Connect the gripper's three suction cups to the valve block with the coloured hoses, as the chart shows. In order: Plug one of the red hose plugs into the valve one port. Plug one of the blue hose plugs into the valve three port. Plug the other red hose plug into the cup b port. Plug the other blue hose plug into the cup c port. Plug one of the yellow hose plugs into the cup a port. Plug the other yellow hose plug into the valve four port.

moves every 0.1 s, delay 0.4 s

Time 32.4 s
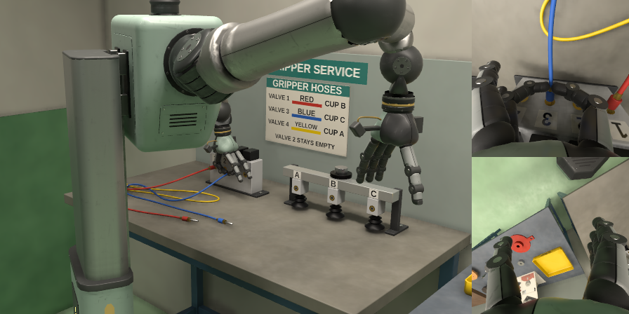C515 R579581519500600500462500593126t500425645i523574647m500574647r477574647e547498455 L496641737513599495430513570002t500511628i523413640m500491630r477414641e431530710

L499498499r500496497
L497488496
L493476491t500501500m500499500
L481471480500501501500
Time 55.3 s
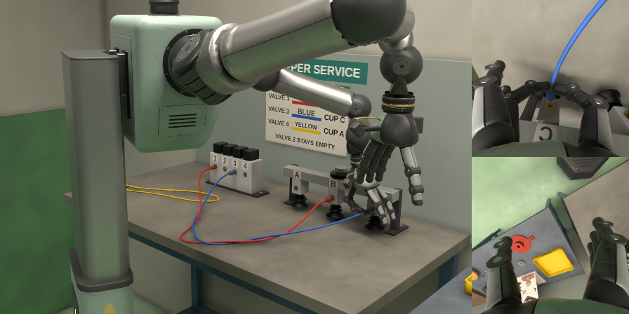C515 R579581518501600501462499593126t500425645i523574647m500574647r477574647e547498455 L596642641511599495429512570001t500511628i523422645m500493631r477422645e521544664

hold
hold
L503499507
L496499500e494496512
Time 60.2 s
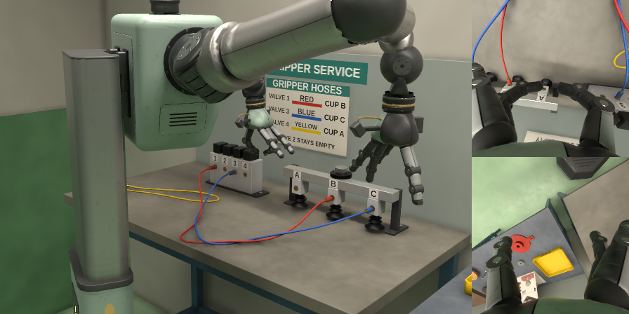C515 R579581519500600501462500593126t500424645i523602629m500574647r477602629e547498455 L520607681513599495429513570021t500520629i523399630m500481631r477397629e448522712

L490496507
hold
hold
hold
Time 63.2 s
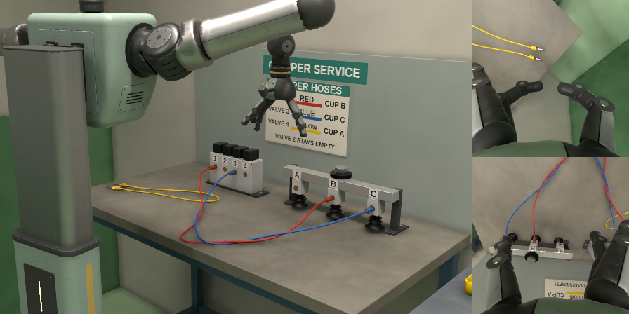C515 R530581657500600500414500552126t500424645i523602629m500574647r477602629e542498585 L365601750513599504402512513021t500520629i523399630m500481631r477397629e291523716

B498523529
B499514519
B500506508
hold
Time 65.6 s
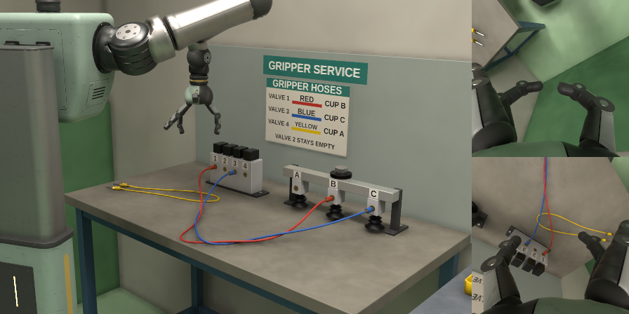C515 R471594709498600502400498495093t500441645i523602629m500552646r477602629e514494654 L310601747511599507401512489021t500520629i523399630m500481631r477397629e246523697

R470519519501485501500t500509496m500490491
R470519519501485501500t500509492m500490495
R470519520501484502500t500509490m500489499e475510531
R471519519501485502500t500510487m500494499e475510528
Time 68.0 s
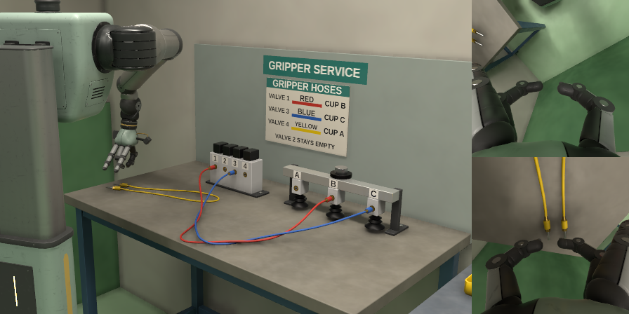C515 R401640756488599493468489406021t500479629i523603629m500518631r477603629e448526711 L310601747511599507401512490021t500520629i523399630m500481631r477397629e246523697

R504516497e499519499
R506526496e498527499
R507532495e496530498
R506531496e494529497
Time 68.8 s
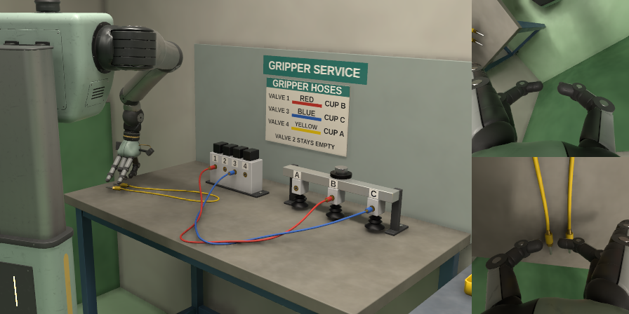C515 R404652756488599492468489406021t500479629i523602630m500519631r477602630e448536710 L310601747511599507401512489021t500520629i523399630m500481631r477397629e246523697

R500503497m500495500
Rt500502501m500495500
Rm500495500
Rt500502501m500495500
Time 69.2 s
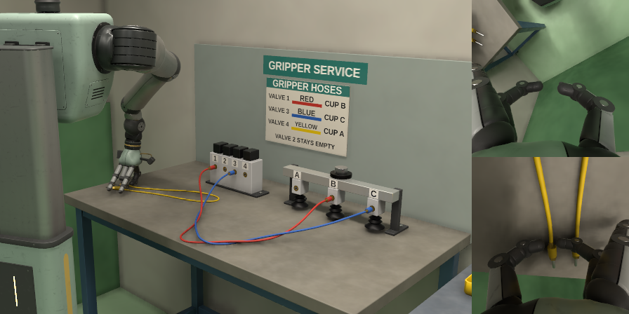C515 R404658756488599493468490406014t500483628i523601631m500515631r477601630e446543709 L309601747511599507401512489021t500520629i523399630m500481631r477397629e246524697

Rt500502501m500498500
Rt500500501m500496498
Rt500505498i500499501m500489493r500499501
Rt500509495i500496504m500482488r500496504
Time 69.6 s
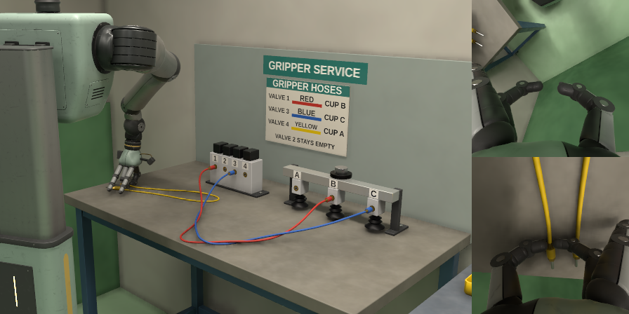C515 R404658756488599493468490406006t500486628i523601631m500510631r477601631e446543709 L309601747511599507401512489021t500520629i523399630m500481631r477397629e246524697

R500499497t500510494i500493506m500481486r500493506
R501493497t500510495i500492506m500481487r500492506
R501486498i500494505r500494505
R501480499t500507497i500494504m500486492r500494504
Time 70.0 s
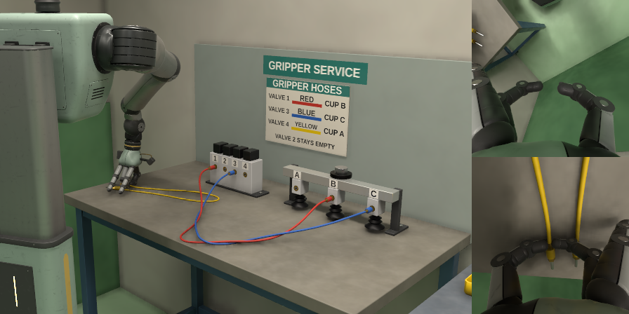C515 R404659756488599493468490406003t500488627i523600631m500508630r477601631e446543709 L309601747511599507401512489021t500520629i523399630m500481631r477397629e246524697

R501478499t500504499i500493504m500491495r500493504
R501476499i500495503r500495503
R500481498i500495503r500495503
Rt500505498i500494503m500490494r500494503
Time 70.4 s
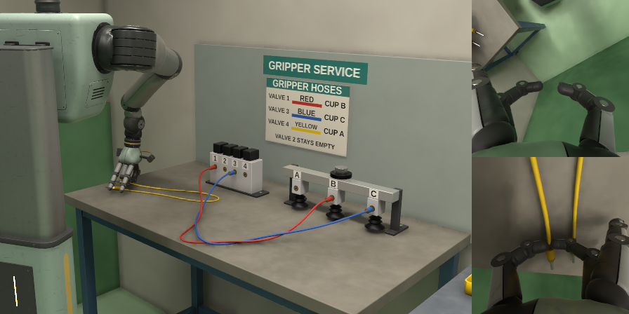C515 R404655756488599493468489406001t500488627i523592638m500507630r477593637e447541709 L309601747511599507401512489021t500520629i523399630m500481631r477397629e246524697

R501498498
hold
Ri500496502r500496502
hold
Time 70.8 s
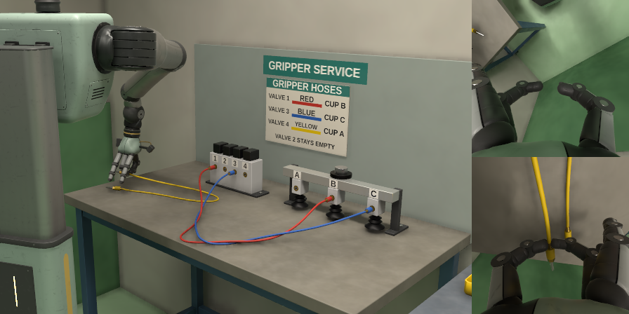C515 R404647756488599493468490406002t500488628i523586641m500508631r477586641e451535710 L309601747511599507401512489021t500520629i523399630m500481631r477397629e246524697

hold
R502499499
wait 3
R495488498500501500500t500507497m500487492r500499500
R490474496500503500500t500508496i500499500m500486491
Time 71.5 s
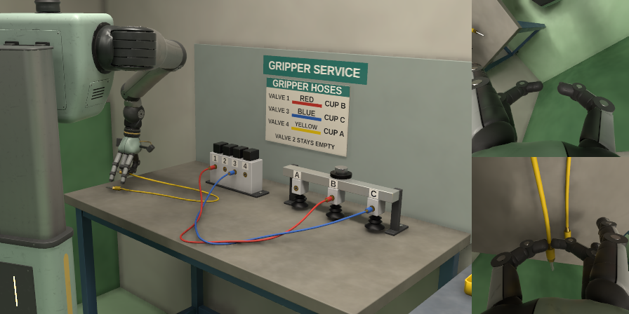C515 R404647756488599493468489406002t500488628i523579645m500508631r477579645e451535710 L309601747511599507401512489021t500520629i523399630m500481631r477397629e246524697

R486459494500507499500
R484449490500510499500
R485444486500512500500t500508496m500484490
R488442483500515500500t500510494m500482487
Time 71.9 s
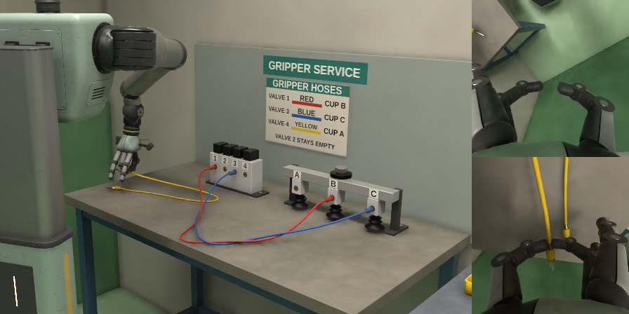C515 R403643755488599493467489406002t500488628i523579645m500508631r477578645e451534710 L310601747511599507401512489021t500520629i523399630m500481631r477397629e246524697

R491442481500516500500t500512493m500479485e514470495
R493442479500517500500t500514492m500477483e512470494
R501446476499520500500t500515491m500475480e517465490
R512451472499523500500t500517489m500473477e525466485
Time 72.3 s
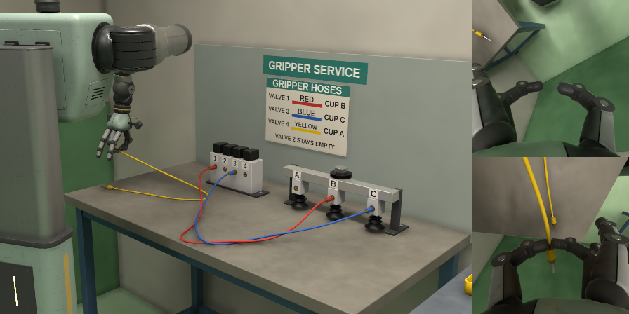C515 R396621751488599495452490413002t500488628i523578645m500507631r477578645e456523709 L309601747512599507401512489021t500520629i523399630m500481631r477397629e246524697

R529466468499523500500e536471479
R543484466499523500500e545481474
R552497467499522500500e549495471
R554506469499520500500e549506469
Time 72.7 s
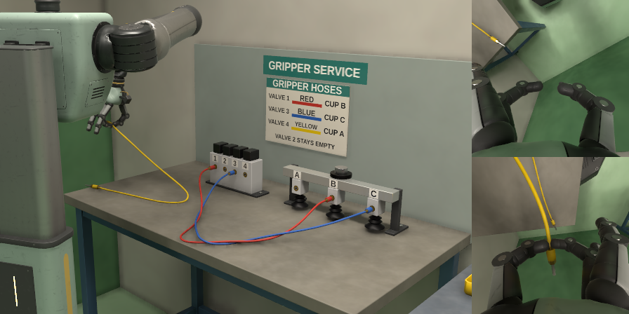C515 R395596742487599500429490430000t500489628i523578645m500507631r477578645e464508706 L309601747512599507401512489021t500520629i523399630m500481631r477397629e246523697

R555509470499520500500e549509465
R554509470499519500500t500513491i500499501m500477482r500498501e544509462
R553509470499519500500t500510494i500496502m500481487r500496502e543510457
R553509470500519500500t500507496m500486491e539512453
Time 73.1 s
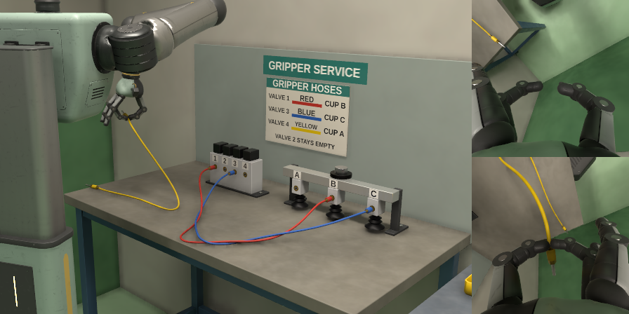C515 R413591728487599504410490458000t500490628i523578645m500507630r477578645e483500694 L310601747511599507401512490021t500520629i523399630m500481631r477397629e246523697

R552511471500518499500i500499500r500499500e535513452
R551513473499517499500m500485491r500501499e529513452
R550515475499516500500
R549517476500515500500
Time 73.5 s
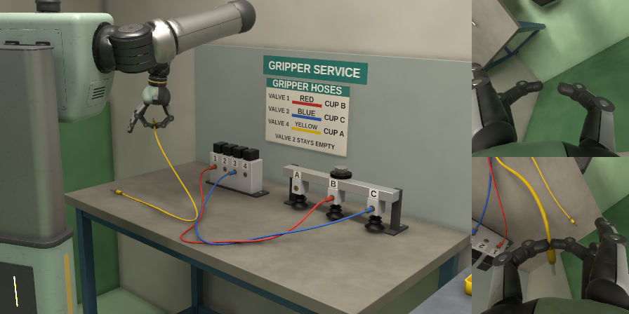C515 R437595715488599507401489487000t500489628i523576646m500507631r477576646e504504676 L309601747512599507401512489021t500520629i523399630m500481631r477397629e246523697

R547520476499513500500i500502499m500485490r500502499
R545521477499512500500
R545522479499512500500
R545523480500511500500
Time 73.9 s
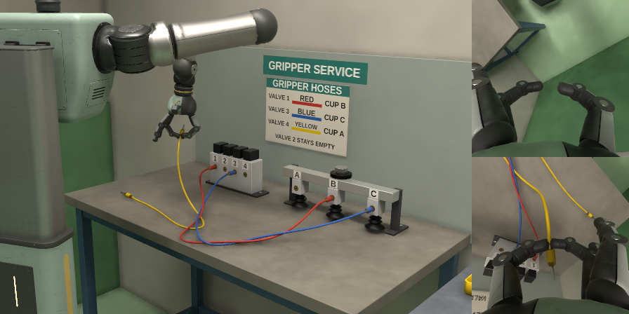C515 R460601704490599510401489513000t500489628i523576646m500507631r477575646e518511653 L310601747511599507401512489021t500520629i523399630m500481631r477397629e246524697

R545524479500511500500
R545523479499512500500
R544522480499512500500
R544523480500511500500
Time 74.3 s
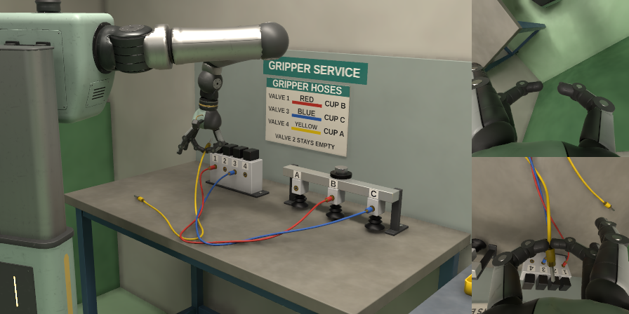C515 R480611695491599510406489531000t500489628i523577645m500507631r477577645e524519631 L310601747511599507401512489021t500520629i523399630m500481631r477397629e246523697

R544523479500511500500t500510494m500482488
R544523479500511500500t500509495m500483489
R544523481500511500500t500511493m500481486
R543523483500511500500t500509495m500484489
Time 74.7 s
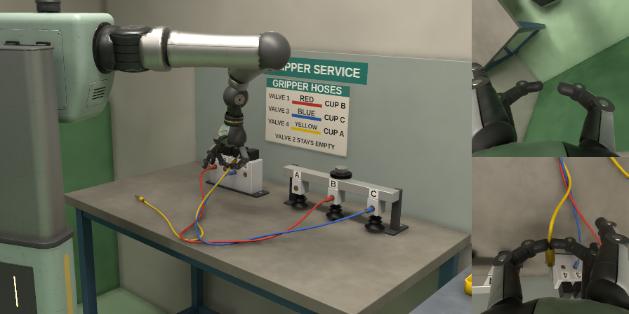C515 R501622686492599511413488548000t500489628i523577645m500507631r477577645e524525614 L310601747511599507401512489021t500520629i523399630m500481631r477397629e246523697

R539522493500508499500t500508496i500501500m500486491r500502500
R533522503500505499500t500505497i500505498m500490494r500506498
R524518510500503500500t500503498i500509495m500493496r500509496
R516512511i500512494r500511494
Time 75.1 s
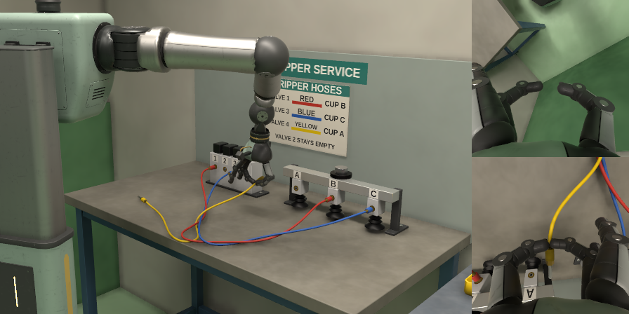C515 R521632678493599512422488562000t500489628i523577645m500507631r477577645e522527604 L310601747511599507401512489021t500520629i523399630m500481631r477397629e246523697

R507505507500500499500i500512493r500511493
Ri500509495r500509494
R499499499
Rr500502499
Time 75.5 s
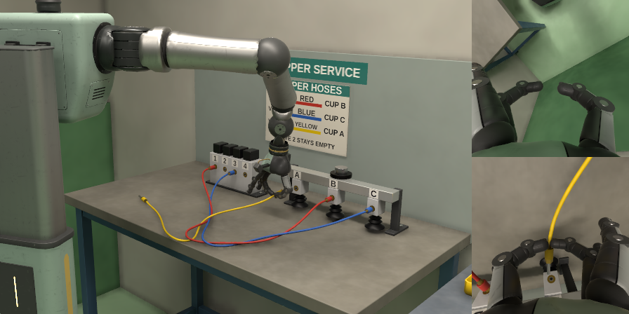C515 R534642680494599512427487567001t500488629i523583642m500507632r477584642e523528610 L310601747511599507401512489021t500520629i523399630m500481631r477397629e246523697

Ri500503498
hold
hold
R504499504500499500500e502497509
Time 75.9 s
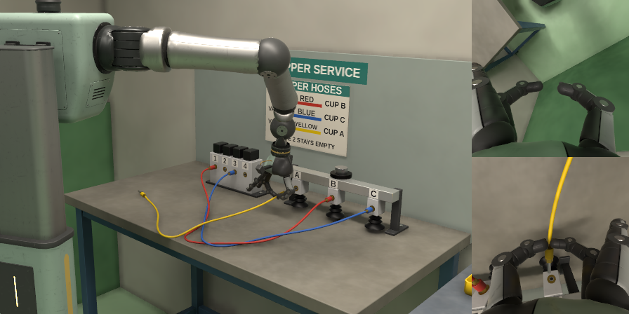C515 R535642681495599512427488567002t500488629i523595636m500507632r477594636e524528613 L310601747511599507401512489021t500520629i523399630m500481631r477397629e246523697

R508500510e501497515
R510500513501499499500e502499517
R510502511
R509502508
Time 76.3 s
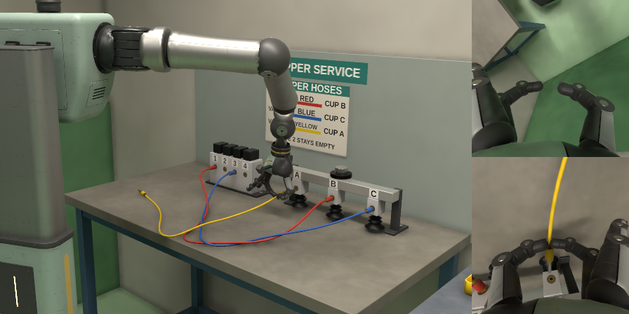C515 R535643681494599511427488567002t500488629i523596635m500507632r477594636e524529613 L310601747511599507401512490021t500520629i523399630m500481631r477397629e246523697

R507501506
R505495503
R506490500
R509491505
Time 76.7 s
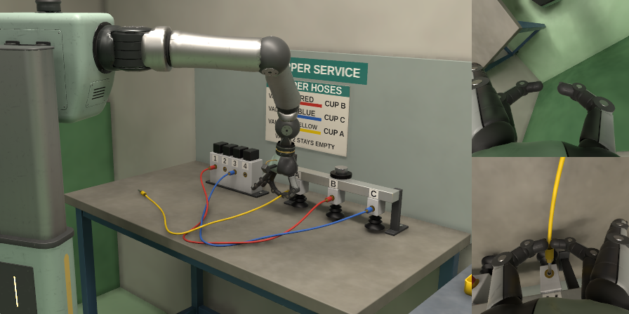C515 R540643686495599512426488566002t500488629i523596635m500507632r477594636e524528619 L310601747511599507401512489021t500520629i523399630m500481631r477397629e246523697

R510496509i500502498r500500499
R512498513r500501499
R514498517t500505497m500491495r500501499
R517497521
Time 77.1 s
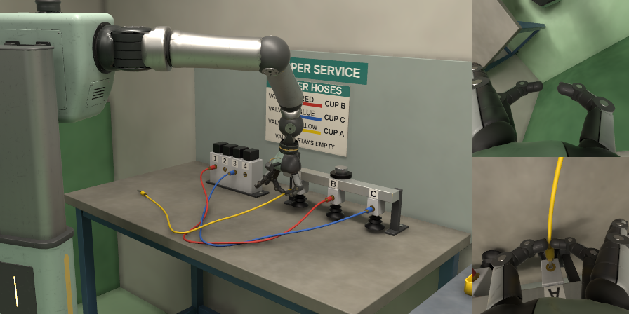C515 R542641687495599512426488566002t500488629i523596635m500507632r477594636e524528621 L310601747511599507401512490021t500520629i523399630m500481631r477397629e246523697

R520497524t500506497m500490494r500499500
R520497524m500489494r500499501
R520497524t500507497m500488493
hold
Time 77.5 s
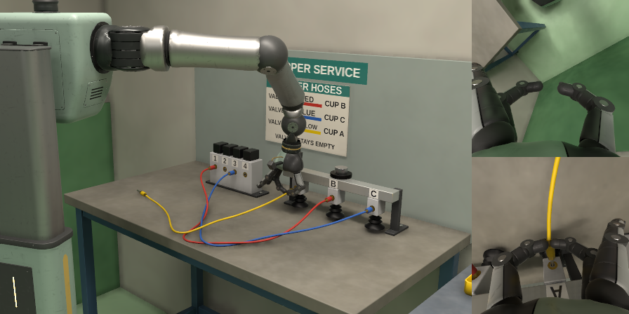C515 R543642688494599510426489567002t500488629i523594637m500507632r477594636e524528625 L309601747512599507401512490021t500520629i523399630m500481631r477397629e246523698

Rt500507496i500503498m500486492r500498501
R504504503500500500500 B500500500
Rt500508495m500484490r500498501
hold
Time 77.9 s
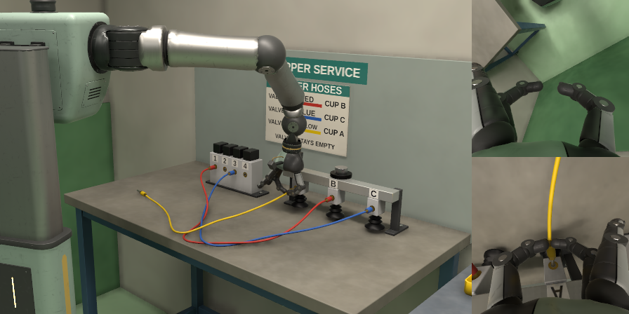C515 R544642688493599509426489567002t500489629i523593637m500508632r477594636e524528627 L308601746512599507401513490021t500520629i523399630m500481631r477397629e246523698

Ri500499500m500483490r500498501
hold
R505501504t500509495m500482490r500498502
R504501503t500510494m500481488r500498501
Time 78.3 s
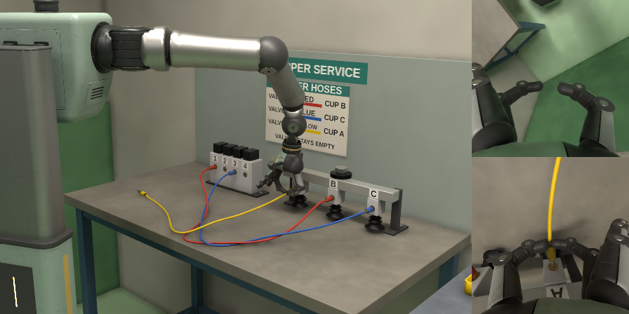C515 R544642688493599508426489567001t500489628i523596635m500508631r477592637e524528626 L310601747511599507401512489021t500520629i523399630m500481631r477397629e246523698

R503501502
R502500501t500511493i500504497m500480487r500498501
hold
R501500500t500512493i500503498m500478486r500498501
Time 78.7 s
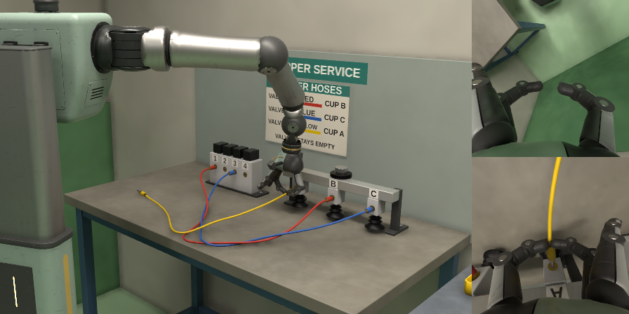C515 R543642688493599509426489567001t500489628i523591639m500508631r477590639e524528626 L309601747512599507401512490021t500520629i523399630m500481631r477397629e246523698

R500499499
R500499499t500513492m500477484r500497502
hold
Rt500514491i500499500m500476483r500498502
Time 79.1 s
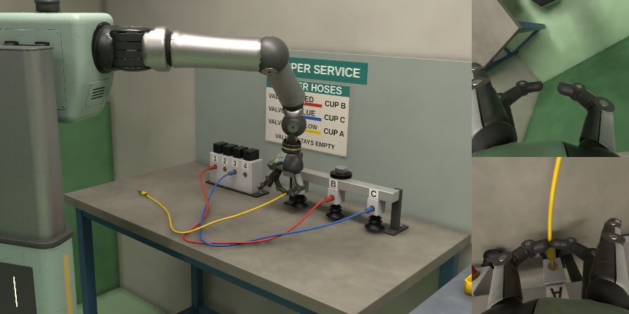C515 R543642688493599509426489567001t500489628i523591639m500508631r477588640e524528625 L310601747511599507401512490021t500520629i523399630m500481631r477397629e246523697

Rt500514490m500476482r500498501
Rm500475481r500498501
hold
Rt500515489i500503498m500474480r500498501
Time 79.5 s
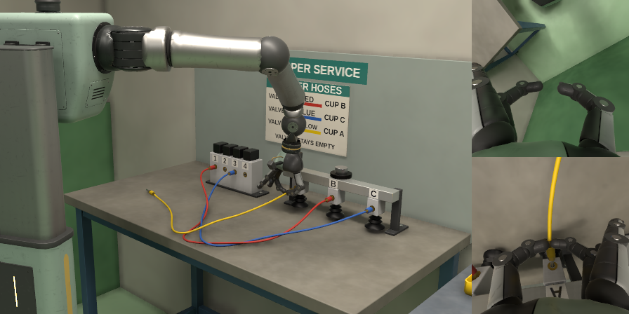C515 R543642688493599509426489567001t500489629i523593637m500508631r477585641e524528624 L310601747511599507401512490021t500520629i523399630m500481631r477397629e246523697

Rt500516489m500473479
hold
Rt500517488i500502498m500472477r500498501
R500499499
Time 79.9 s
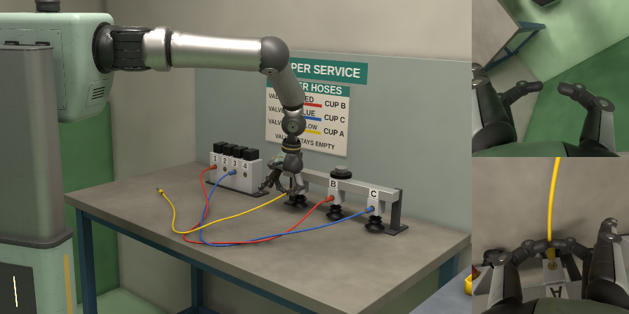C515 R543642688493599509426489567001t500489629i523587641m500508631r477583642e524528624 L310601747511599507401512490021t500520629i523399630m500481631r477397629e246523697

R499498499t500518487m500471476r500497501
R500497501
R503497504t500515489i500503498m500474480r500496502
R507498508t500512492i500503498m500479485r500496502
R510498512t500513491m500477483r500498501
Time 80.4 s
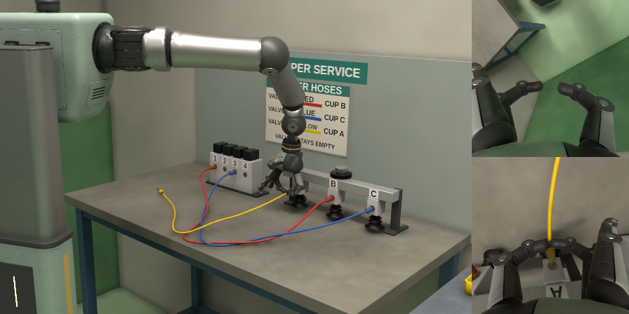C515 R543642688493599509426489567001t500489629i523586642m500508631r477581644e524528624 L310601747511599507401512490021t500520629i523399630m500481631r477397629e246523697

R513498515t500515490m500475481
R517498519t500516488m500473478r500501500
R518498521502500499500t500518487i500504497m500471475
R518497521
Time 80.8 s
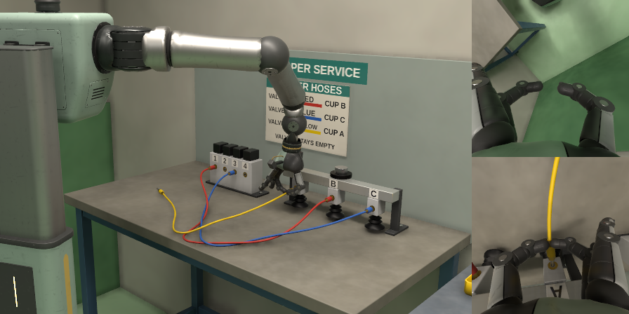C515 R544641688493599508426489567001t500489629i523584643m500508632r477577645e524528625 L310601747511599507401512490021t500520629i523399630m500481631r477397629e246523697

hold
Rm500470475
hold
R515497518
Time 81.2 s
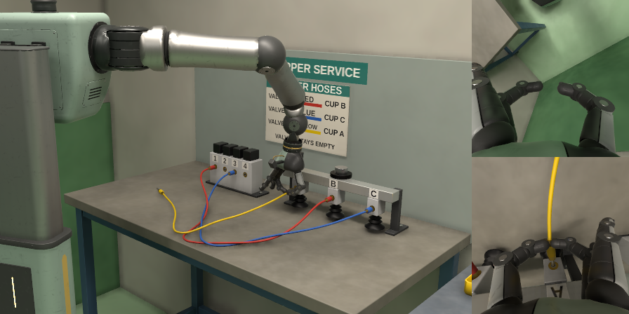C515 R544641688492599506426490567001t500489629i523584643m500508632r477577645e524529629 L308601746512599507401513490021t500520629i523399630m500481631r477397629e246523698

R509497512
R503497506
R497498499
R494498495501500500500
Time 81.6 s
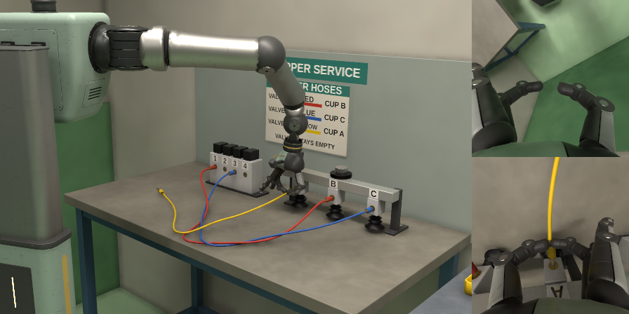C515 R544641688492599506426490567001t500490629i523584643m500508632r477577646e524529629 L309601746512599507401512490021t500520629i523399630m500481631r477397629e246523698

R493497494
R494497493
hold
hold
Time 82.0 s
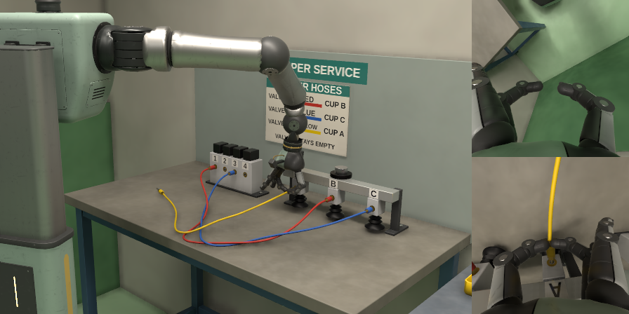C515 R544641689493599508426489567001t500489629i523583643m500508632r477577646e524528625 L310601748511599507401512489021t500520629i523399630m500481631r477397629e246523698

hold
hold
hold
R499498500
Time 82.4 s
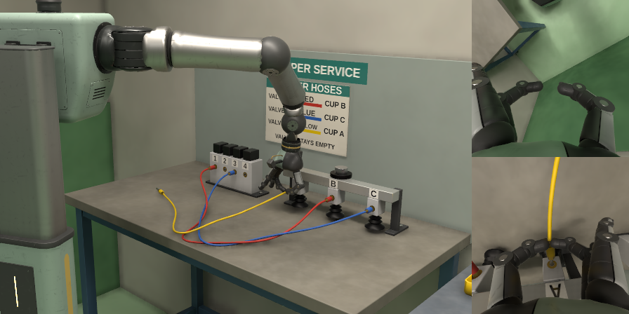C515 R543641687493599509427489567000t500489630i523583643m500507632r477577646e524528623 L310601747511599507401512489021t500520629i523399630m500481631r477397629e246523697

R500498502
R502498503
R503498504
R504498506
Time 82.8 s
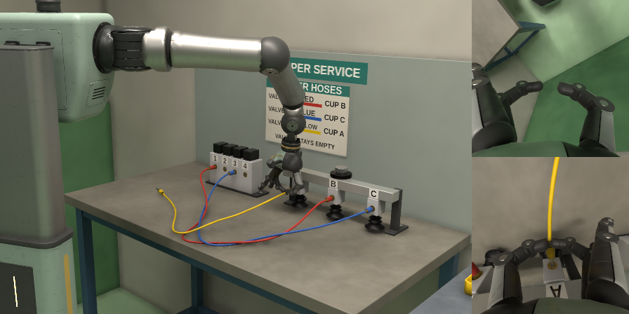C515 R543641687493599509426489567000t500489630i523583643m500507632r477577646e524528623 L310601747511599507401512490021t500520629i523399630m500481631r477397629e246523697

R505497507
R506497507
R504498505
hold
